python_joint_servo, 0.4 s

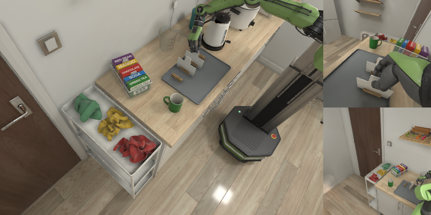R joints -51 91 46 63 104, 316 -633 133, -2 39 -92, 100 4 0, 16, tips 15 31 124, 24 62 126, 6 62 125, -10 40 66. Torso joints 772. Base. Camera 1270 -210 1049, -44 -28 -85, -66 74 10
arm.servo_j([-0.888, 1.594, 0.808, 1.104, 1.813])
arm.gripper.move(0.016)
arm.move_thumb(0.015, 0.031, 0.124)
arm.move_index(0.024, 0.062, 0.126)
arm.move_middle(0.006, 0.062, 0.125)
arm.move_ring(-0.010, 0.040, 0.066)
torso.move(0.772)
base.move(0.000, 0.000, 0.000)

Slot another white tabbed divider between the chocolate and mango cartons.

arm.servo_j([-0.887, 1.599, 0.803, 1.108, 1.817])
arm.move_index(0.024, 0.062, 0.125)
torso.move(0.767)
